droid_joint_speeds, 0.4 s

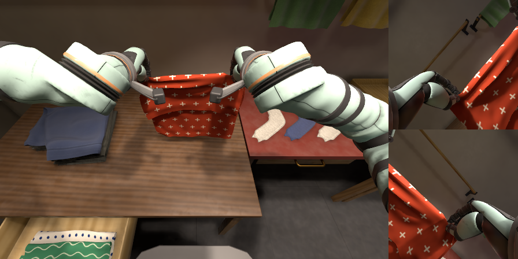R joints 75 45 -40 131 75 -137 120, 520 -99 1101, 50 -1 -87, 87 -1 50, 0, tips 14 37 102, 18 48 106, 2 47 104. L joints 107 67 -79 134 71 -103 129, 520 120 1099, 49 0 -87, -87 1 -49, 0, tips 13 -38 102, 18 -47 106, 2 -43 103. Torso joints 214. Base. Head 0 41. Camera 169 0 1330, 63 0 -78, 0 -100 0

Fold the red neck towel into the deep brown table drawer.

[-0.01, 0.00, 0.00, -0.03, -0.04, 0.05, -0.04, 1.00, 0.000, 0.000, 0.000, 0.000, 0.000, 0.000, 0.000, 0.000, 0.000, -0.01, -0.01, 0.00, -0.03, -0.02, 0.03, -0.03, 1.00, 0.000, 0.000, 0.000, 0.000, 0.000, 0.000, 0.000, 0.000, 0.000, 0.000, -0.242, -0.002, -0.003, 0.00, 0.00]
